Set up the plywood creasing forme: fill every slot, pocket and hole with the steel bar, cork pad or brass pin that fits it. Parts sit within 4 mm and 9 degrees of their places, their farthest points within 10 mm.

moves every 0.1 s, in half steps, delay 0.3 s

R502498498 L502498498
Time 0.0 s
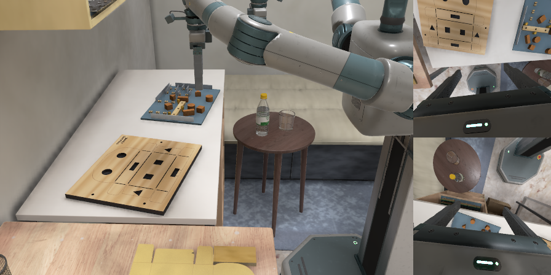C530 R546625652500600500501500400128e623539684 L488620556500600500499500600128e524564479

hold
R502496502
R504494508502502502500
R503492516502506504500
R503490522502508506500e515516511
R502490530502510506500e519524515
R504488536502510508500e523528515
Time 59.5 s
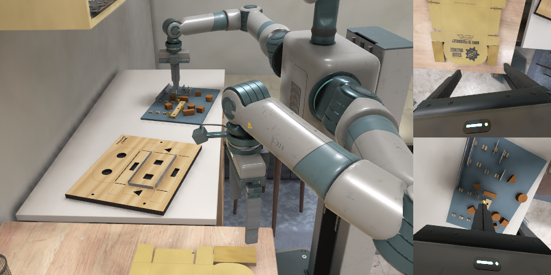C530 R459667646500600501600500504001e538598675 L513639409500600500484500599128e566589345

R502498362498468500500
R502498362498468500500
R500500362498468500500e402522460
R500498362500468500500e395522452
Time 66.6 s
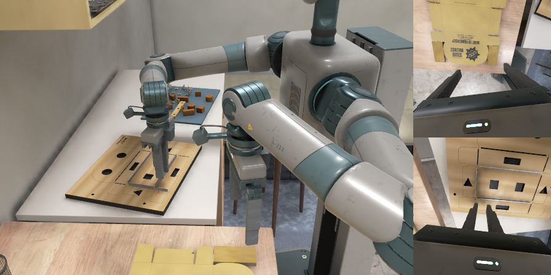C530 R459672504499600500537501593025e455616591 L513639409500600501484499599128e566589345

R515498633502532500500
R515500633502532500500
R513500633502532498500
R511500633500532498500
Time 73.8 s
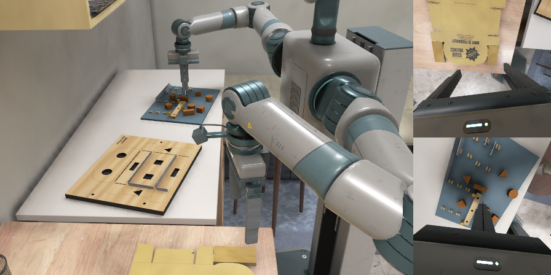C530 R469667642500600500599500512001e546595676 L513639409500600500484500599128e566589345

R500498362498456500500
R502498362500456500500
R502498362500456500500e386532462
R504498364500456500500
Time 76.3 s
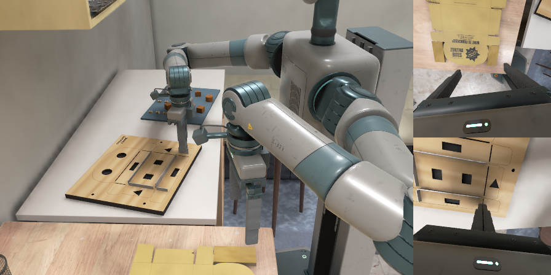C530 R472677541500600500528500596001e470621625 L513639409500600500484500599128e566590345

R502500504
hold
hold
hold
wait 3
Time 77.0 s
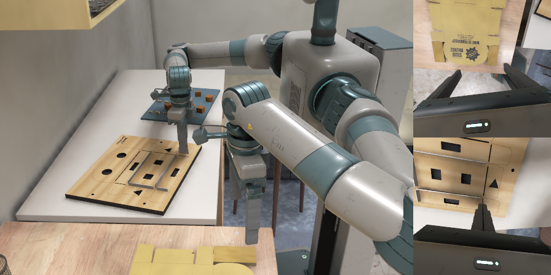C530 R472678541500600500528500596001e470621625 L513639409500600500484500599128e566590345

R500502502
R500506502
R502510502
R502512502
R502512502
R502514502
R502516500
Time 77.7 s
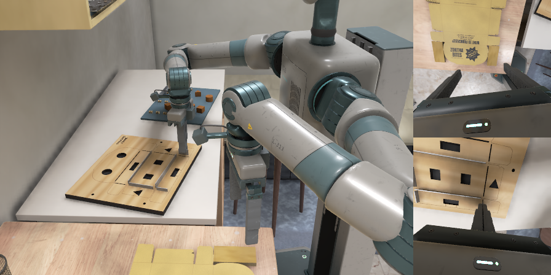C530 R472679541500600500528500596001e470622625 L513639409500600500484500599128e566590345

R502518500
R502522502
R502528502
R502530502
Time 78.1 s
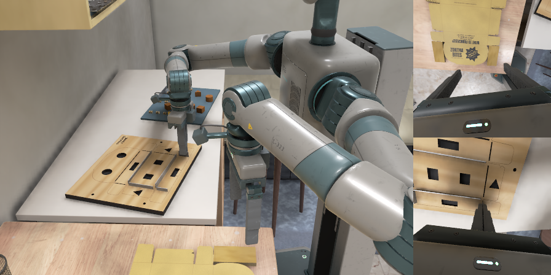C530 R472681541500600500528500596001e471623625 L513639409500600500484500599128e566590345

R502532502
hold
hold
hold
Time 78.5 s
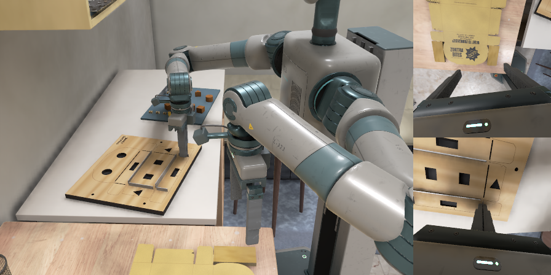C530 R472683541500600500528501596001e471625626 L513639409500600500484500599128e566590345

R502512502
R502500502500500500510
R502498502500500500508
R502496502
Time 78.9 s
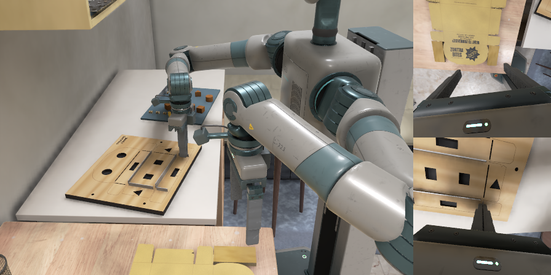C530 R472683541500600500528500596001e471625625 L513640409500600500484500599128e566590345

hold
R504494502
R502484500
R500470502
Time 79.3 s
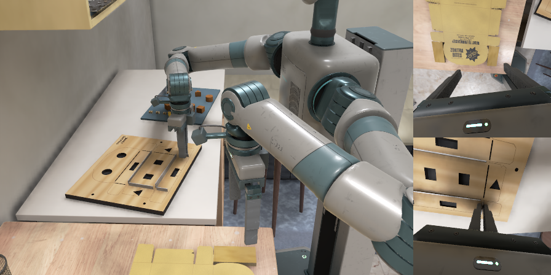C530 R472683541500600500528500596008e471625625 L513639409500600500484500599128e566590345

R499452510500502500500
R501442526500506500518
R499448558500516500500
R495460590500526500500
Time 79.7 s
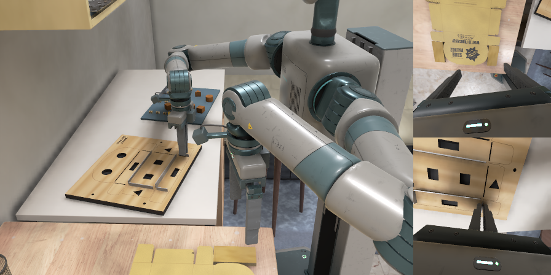C530 R472679541500600500529500596008e470622626 L513639409500600500484500599128e566590345

R494476616500534498500
R493488628500538500500
R493496632500540500500
R495498632500540500500
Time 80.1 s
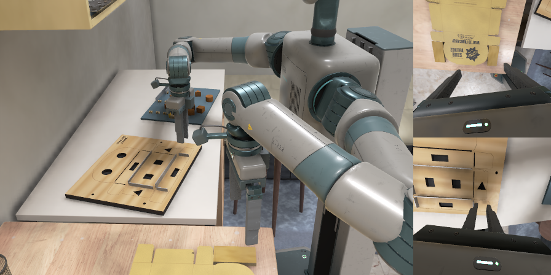C530 R471671555500600500541500591026e479616639 L513639409500600501484499599128e566590345

R495498630500540500500
R495498630502538500500
R495500630502538500500
R495500630502538500500
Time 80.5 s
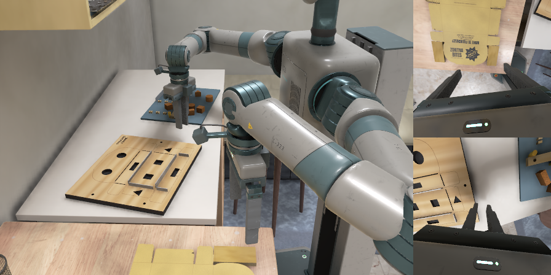C530 R470671578500600499562501578026e499611658 L513639409500600500484500599128e566590345

R495500630502538500500
R497498630502538500500
R499498630500538500500
R499498630500538500500
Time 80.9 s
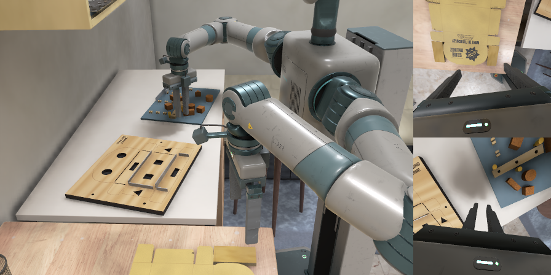C530 R468671602500600500579500561026e520605669 L513639409500600500484500599128e566590345

R501498630500538500500
R499498630502538502500
R501498630502538502500
R501498630502538500500e554484509
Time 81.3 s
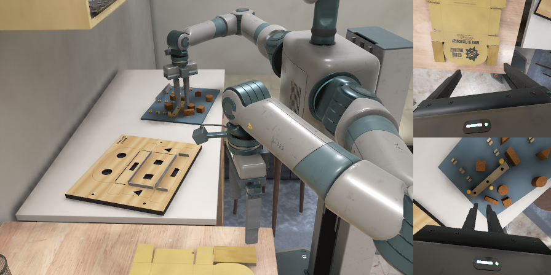C530 R468671625501600499591500541026e537599674 L513639409500600500484500599128e566590345

R503498630502538500500e548490507
R503498630502538500500
R505498628502538500500
R507500627502536500500
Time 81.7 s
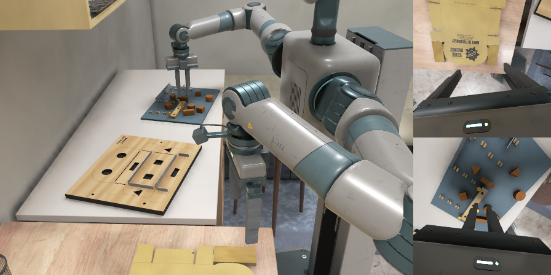C530 R467671649500600499598500518026e547595676 L513639409500600500484500599128e566590345

R507500621502534500500
R506502610502532502500
R505506594502528502500
R506510578502524500500
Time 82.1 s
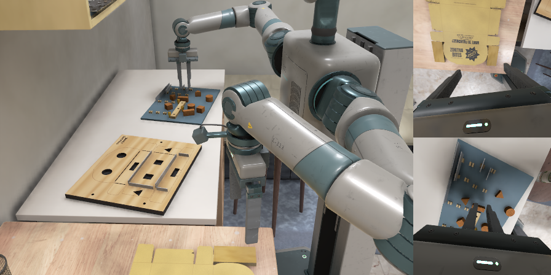C530 R468671671501600499600499495026e552593676 L513639409500600500484500599128e566589345

R505514560502518500500
R504516542502512500500
R503516524502508500500
R503512512
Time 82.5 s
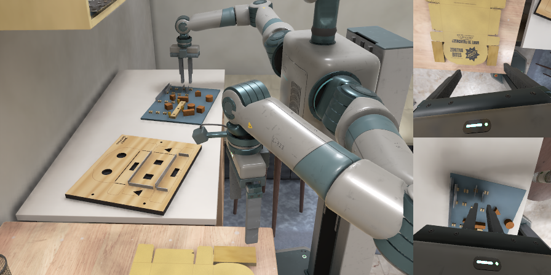C530 R469673687500600499598500479026e552593676 L513639409500600500484500599128e566589345

hold
R502502500
hold
hold
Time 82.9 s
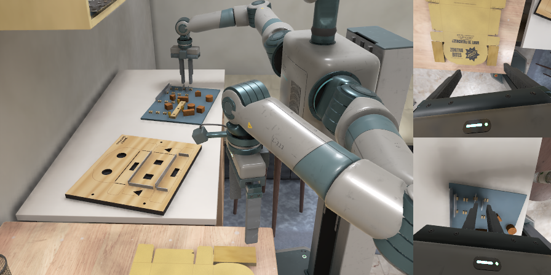C530 R469676690500600500597500476026e551593676 L513639409500600500484500599128e566589345

hold
hold
hold
R502496498
R504496496
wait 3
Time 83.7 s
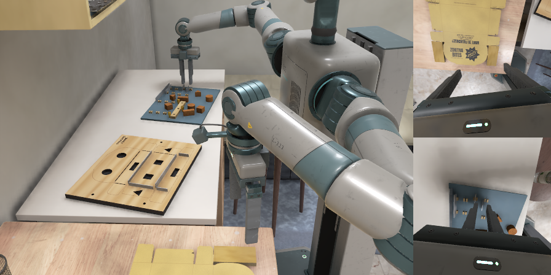C530 R469676690500600500597500476026e551593676 L513639409500600500484500599128e566589345

hold
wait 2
R502508498500500502486
R502518500
R502526500
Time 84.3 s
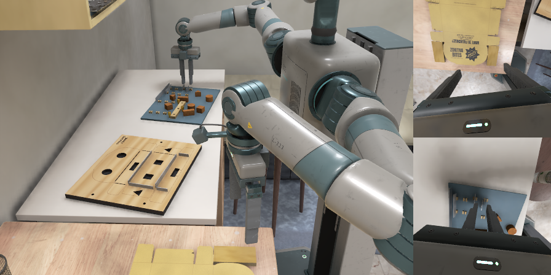C530 R469676690500600500597500476026e551593676 L513639409500600500484500599128e566589345

R502526500
R500522498
R502514498
R502506498
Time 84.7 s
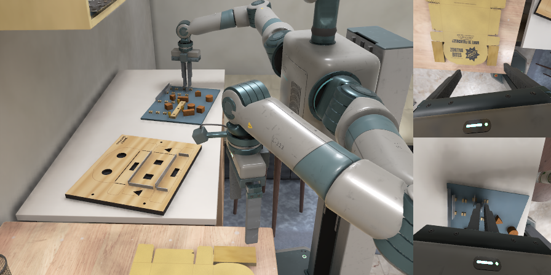C530 R469680690500600500597500476012e551594676 L513639409500600500484500599128e566589345

hold
hold
R502498498500500500488
hold
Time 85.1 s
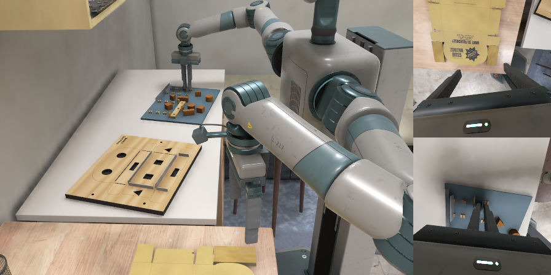C530 R469682690500600500597500476012e551594676 L513639409500600500484500599128e566589345

hold
hold
hold
hold
R502484500
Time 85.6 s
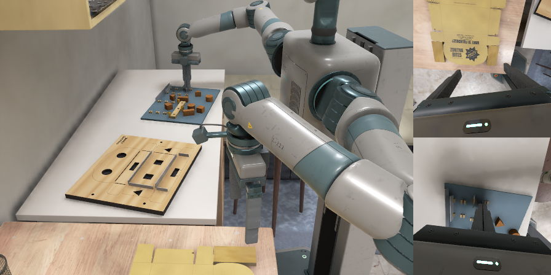C530 R469682690500600500597500476001e550594676 L513639409500600500484500599128e566589345

R502468500
R502444500
R500432492500502500500e510502501
R494434462500512500500
R486446427500524500500
R478464397500534500500
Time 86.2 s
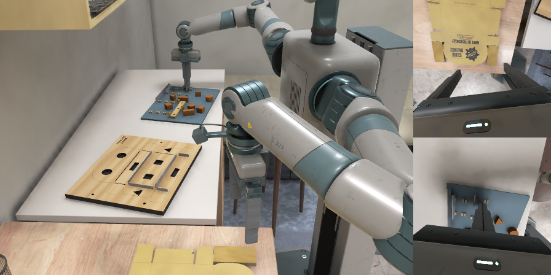C530 R469676690500600500597500476001e552593676 L513639409500600500484500599128e566589345

R475480378500540500500
R473492372500542500500
R473496370498542500500
R473498370498542500500
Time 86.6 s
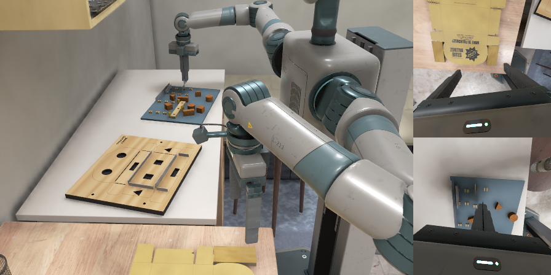C530 R466668677499600500592501462001e550594676 L513639409500600500484500599128e566590345

R473498370498544500500
R473498372498544500500
R473498372498542500500
R473498372498542500500
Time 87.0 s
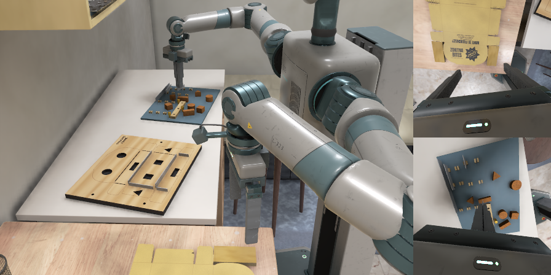C530 R461667654499600501579501439001e542597675 L513639409500600500484500599128e566590345

R473498370498542500500
R473498370498544500500e404528469
R473498372500544500500e400524462
R473498372500544500500
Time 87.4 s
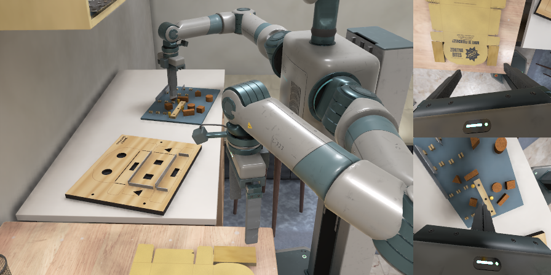C530 R456667631499600500560501420001e528602672 L513639409500600500484500599128e566590345

R475496372498542500500
R475498370498542500500
R475498372498542500500
R473498372500544500500
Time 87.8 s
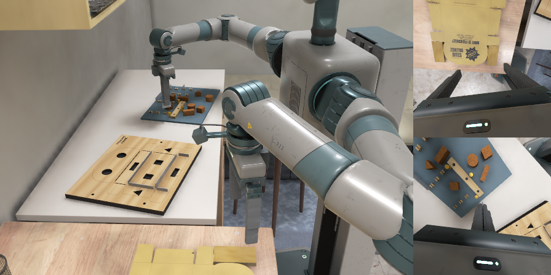C530 R450667608500600501537501407001e510606665 L513639409500600500484500599128e566590345

R473498372500544500500
R473498372498542500500
R473500374498542500500e409514411
R475506382498540502500
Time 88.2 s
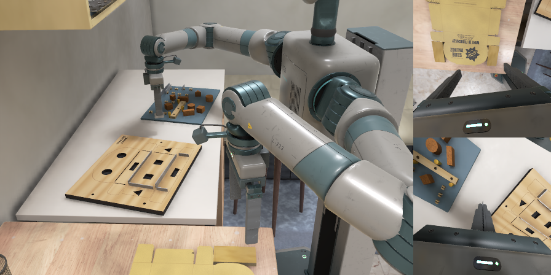C530 R445667585500600501511501401001e491611652 L513639409500600500484500599128e566590345

R478512393500536502500
R483522411500530502500
R486530431498522500500
R492536458498514500500
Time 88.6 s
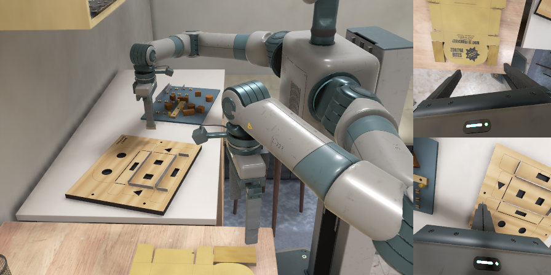C530 R440668563500600500486500401001e476614636 L513639409500600500484500599128e566589345

R497536480
R500530494
R502520500
R502510502
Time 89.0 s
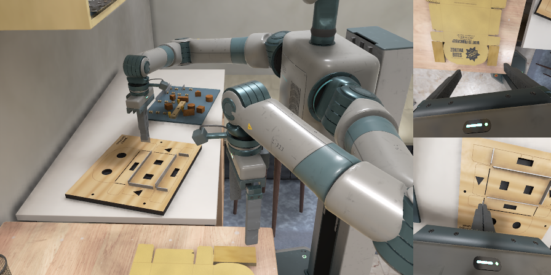C530 R438673551500600500473500404001e471618628 L513639409500600500484500599128e566590345

hold
hold
hold
hold
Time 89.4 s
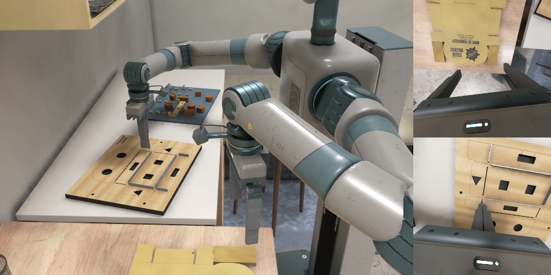C530 R438677551500600500473500404001e471620628 L513639409500600500484500599128e566590345

hold
R502500504
hold
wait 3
R502498502500502500500
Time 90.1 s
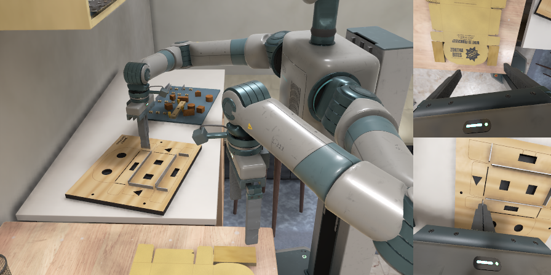C530 R438677551500600500473500404001e472620628 L513639409500600500484500599128e566590345

hold
hold
R502498500
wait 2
R500502502
R500506502
R502510502
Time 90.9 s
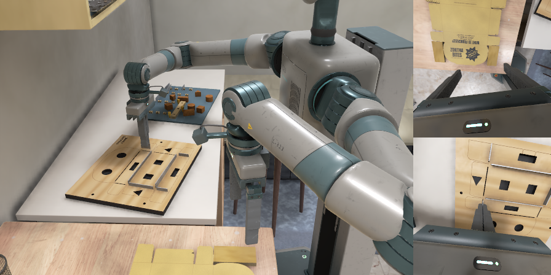C530 R438677551500600500472500404001e472620628 L513639409500600500484500599128e566590345

R502512500
R502512500
R502514500
R502516502
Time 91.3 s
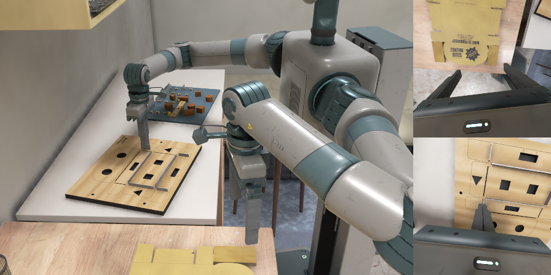C530 R437679551500600500472500404001e472621628 L513639409500600500484500599128e566590345

R502518502
R502524502
R502530502
R502532502
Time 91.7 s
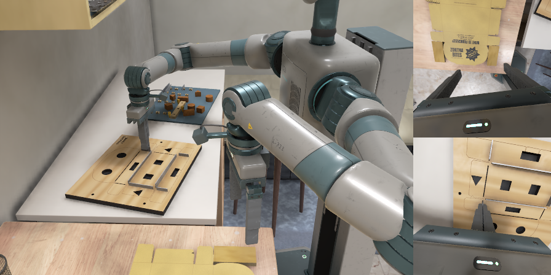C530 R437681551500600500472500404001e472622628 L513639409500600500484500599128e566589345

R502534502
R502532502
hold
hold
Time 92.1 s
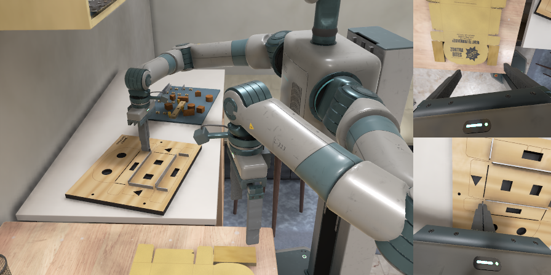C530 R438683551499600500472500404001e472623628 L513639409500600500484500599128e566589345

R502512502
R502500502500500500510
R502498502500500500508
R502490502
R504480502
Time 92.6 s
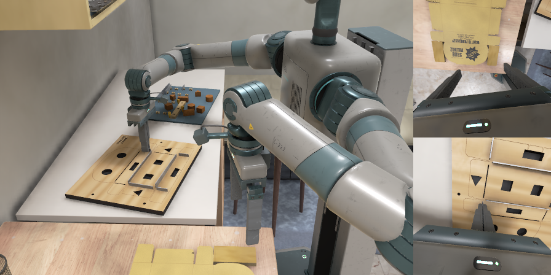C530 R438684551500600500472500404011e472623628 L513640409500600500484500599128e566590345

R504466502500498500500
R503452510500496500500
R505444524500492500518
R511448557500484500500e524464543
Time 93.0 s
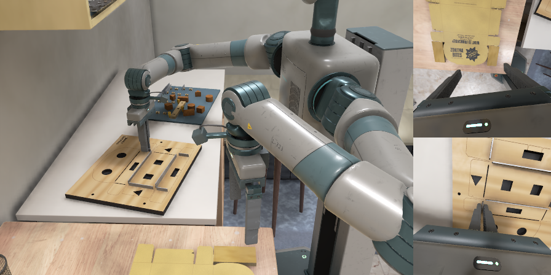C530 R438681551499600500472500404007e472622628 L513639409500600500484500599128e566590345

R517460587500474500500e544466567
R522476611500466500500e565472586
R525486622500460500500e575478586
R525494628500460498500e583478587
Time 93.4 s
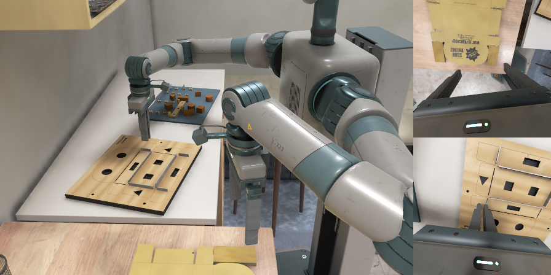C530 R439672559499600500481500402007e476616635 L513639409500600501484500599128e566589345

R525498628500460498500
R523500625500460500500
R525498626502460500500
R525498626502460500500
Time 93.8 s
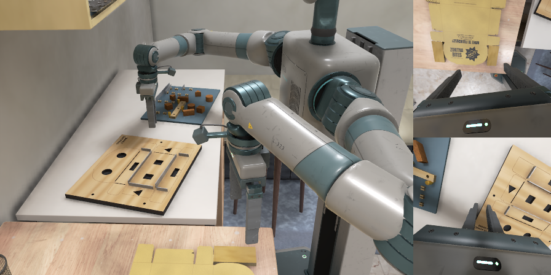C530 R443671581500600500505500400025e491612651 L513639409500600500484500599128e566590345

R525498626500460500500
R525500628500460500500
R525500626500460500500
R525498626502460500500
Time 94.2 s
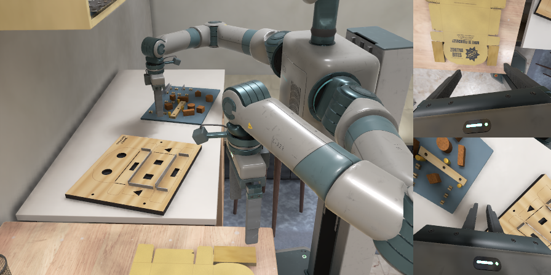C530 R447671604500600500530500405025e508608663 L513639409500600500484500599128e566590345

R523498625502458500500
R523498625502458500500
R523498625502460500500
R525498626502460500500
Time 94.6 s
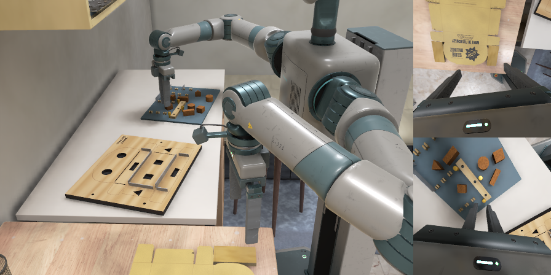C530 R451671627500600500553500415025e524603671 L513639409500600500484500599128e566590345

R525498626500460502500
R525498626500460502500
R525498626502460500500
R525498626502458500500
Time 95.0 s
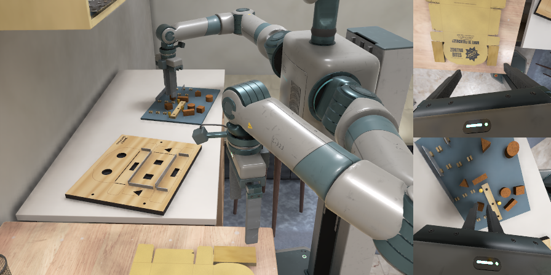C530 R455671649500600500572500431025e536599674 L513639409500600500484500599128e566590345

R523498623502460500500
R524500615502462502500
R522502605502466502500e516502505
R519506591502470500500
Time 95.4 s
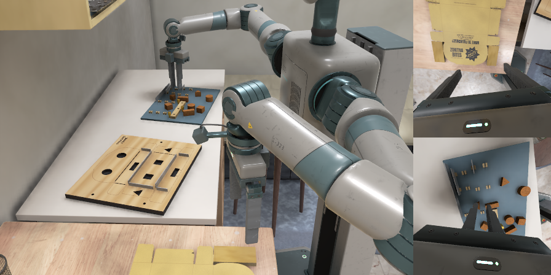C530 R459671672500600499587499451025e544596676 L513639409500600500484500599128e566590345

R516510577502474500500
R511514557502480500500
R510516541502486500500
R507514524
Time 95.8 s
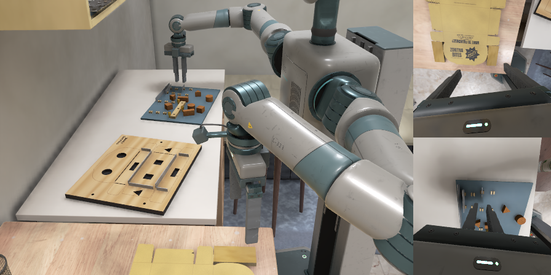C530 R462672689500600499595500469025e546596676 L513639409500600500484500599128e566590345

R505512512502496500500
R504506504
R502502500
hold
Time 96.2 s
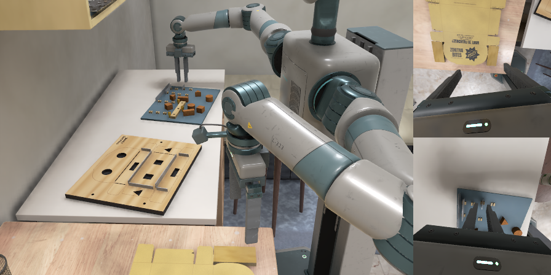C530 R463675695500600500597500475025e545596676 L513639409500600500484500599128e566590345

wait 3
R502496496
hold
R502496496
hold
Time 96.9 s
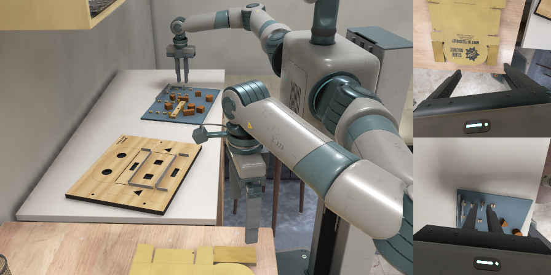C530 R463676695500600500597500475025e545596676 L513639409500600500484500599128e566590345

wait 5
R502508498500500500486
R504520498
R504528498
R504526500
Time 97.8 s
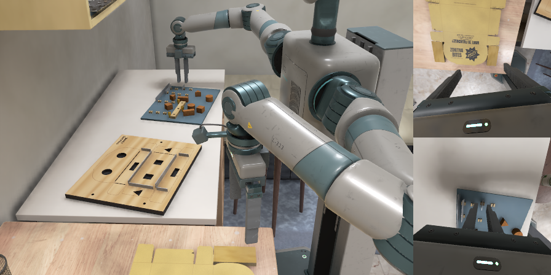C530 R463676695500600500597500475025e545596676 L513639409500600500484500599128e566590345

R502520500
R502514500
hold
R502502498
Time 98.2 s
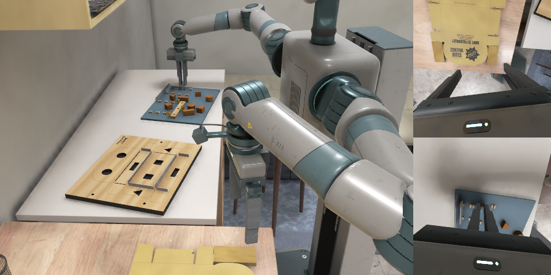C530 R463681695500600500597500475011e544597676 L513639409500600500484500599128e566590345

hold
R502498498500500502488
hold
hold
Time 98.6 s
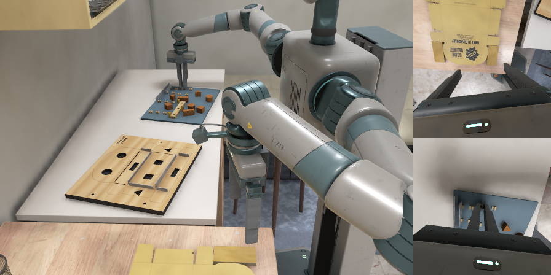C530 R463682695500600500597500475011e544597676 L513639409500600500484500599128e566590345

hold
hold
hold
R502482498
